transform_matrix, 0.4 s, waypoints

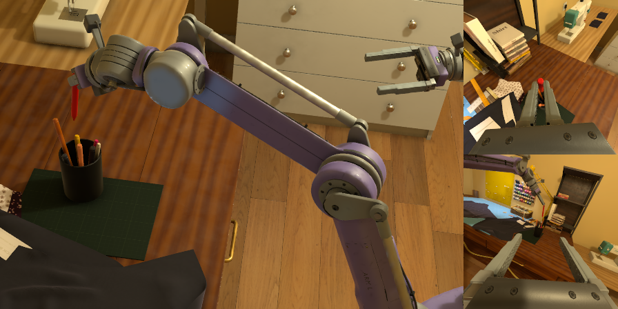R 356 -136 306, 47 88 -7, 87 -45 20, 80. L 639 397 337, 76 -4 -65, -5 -100 0, 11. Camera -402 918 1225, 55 -49 -68, -62 -78 6
right matrix: -0.144 0.873 0.467 0.356 0.153 -0.446 0.882 -0.136 0.978 0.198 -0.070 0.306; gripper: 0.080
left matrix: 0.648 -0.055 0.760 0.639 -0.037 -0.999 -0.040 0.397 0.761 -0.002 -0.649 0.337; gripper: 0.011

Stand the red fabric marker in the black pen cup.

right matrix: -0.143 0.873 0.467 0.356 0.153 -0.446 0.882 -0.136 0.978 0.198 -0.070 0.306
left matrix: 0.819 0.075 0.569 0.677 0.068 -0.997 0.034 0.394 0.569 0.011 -0.822 0.203; gripper: 0.005
